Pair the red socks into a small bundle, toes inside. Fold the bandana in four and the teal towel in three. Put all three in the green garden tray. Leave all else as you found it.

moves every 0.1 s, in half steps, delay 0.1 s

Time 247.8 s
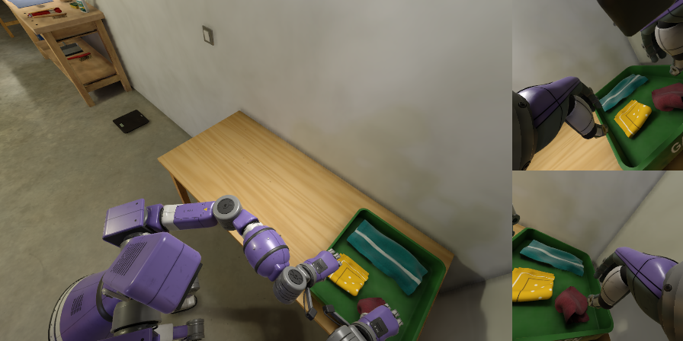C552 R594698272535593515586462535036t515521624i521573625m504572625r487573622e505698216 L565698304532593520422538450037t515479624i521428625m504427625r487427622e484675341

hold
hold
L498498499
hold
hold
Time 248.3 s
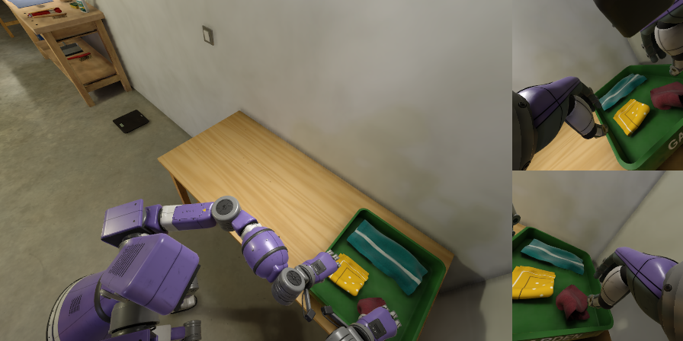C552 R594698271535593514586462535036t515521624i521573625m504572625r487573622e504698216 L565699304532593520422537450037t515479624i521428625m504427625r487427622e483675341

hold
hold
hold
hold
hold
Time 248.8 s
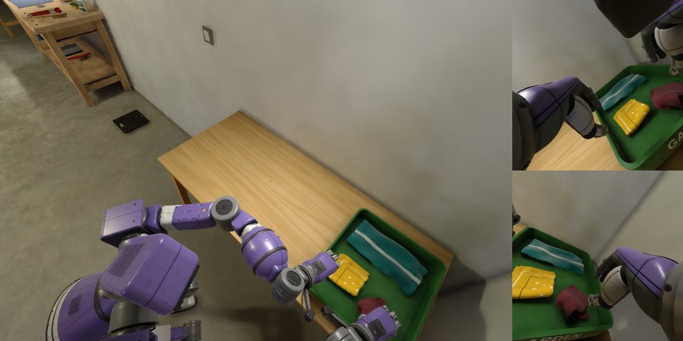C552 R594698271535593514586462535036t515521624i521573625m504572625r487573622e504698216 L565699303532593520422537450037t515479624i521428625m504427625r487427622e483675340

hold
hold
hold
hold
hold
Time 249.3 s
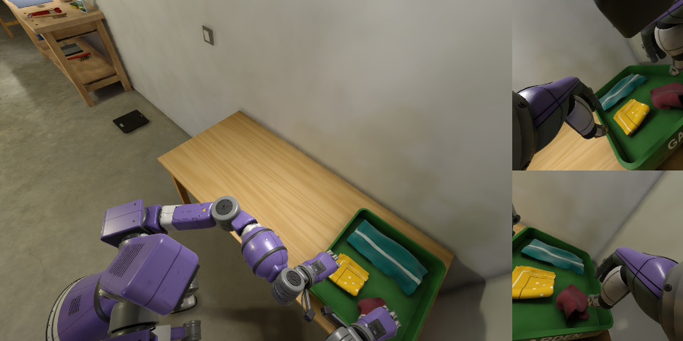C552 R594698271535593514586462535036t515521624i521573625m504572625r487573622e504698216 L565699303532593520422537450037t515479624i521428625m504427625r487427622e483675340

done
